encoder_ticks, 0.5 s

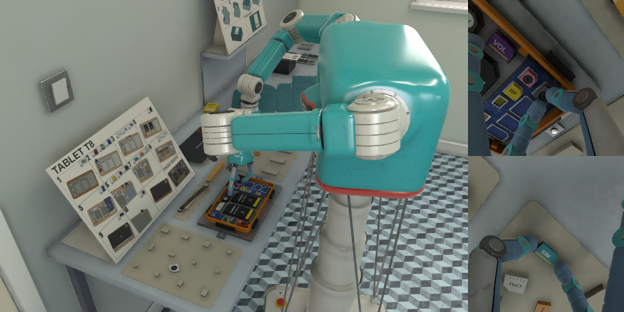R joints 48 71 -81 116 64 -63 -102, 339 -337 15, 0 0 -100, -96 29 0, 29, tips 0 -21 123, 92 0 112, 0 21 123, -96 0 108. L joints 81 5 -97 82 -99 66 80, 337 -66 31, -1 -1 -100, 96 -27 -1, 5, tips 0 9 123, 78 0 121, 0 -9 123, -76 0 121. Torso joints 511. Base. Camera 195 958 837, 13 -81 -57, -99 -15 -1
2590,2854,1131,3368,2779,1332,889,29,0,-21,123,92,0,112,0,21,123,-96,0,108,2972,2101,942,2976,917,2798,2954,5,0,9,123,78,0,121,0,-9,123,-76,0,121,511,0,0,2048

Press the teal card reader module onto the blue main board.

2589,2853,1130,3367,2777,1333,889,11,0,-13,122,96,0,108,0,13,122,-96,0,109,2974,2106,945,2978,921,2802,2949,0,0,6,121,85,0,117,0,-4,120,-85,0,117,512,0,0,2048
